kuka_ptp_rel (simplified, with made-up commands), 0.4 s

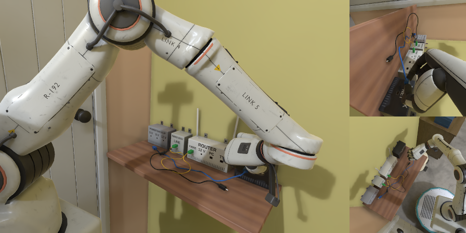R joints 61 33 96 -90 -87 16, 548 -411 909, 76 -17 -63, 23 97 0, 2, tips 21 51 154, 26 83 157, 9 64 89, -14 61 79, -31 60 72. Torso joints 453. Base. Camera -111 -432 1228, 88 41 -23, 44 -90 5

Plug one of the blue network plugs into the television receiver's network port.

PTP_REL {A1 -0.18, A2 0.55, A3 -1.36, A4 -0.87, A5 -0.94, A6 1.53}
GRIP(0.0)
SET_thumb({thumb_x -1.8, thumb_y -9.0, thumb_z 4.5})
SET_index({index_x -1.9, index_y 8.0, index_z 5.0})
SET_ring({ring_x -0.6, ring_y 1.0, ring_z -1.1})
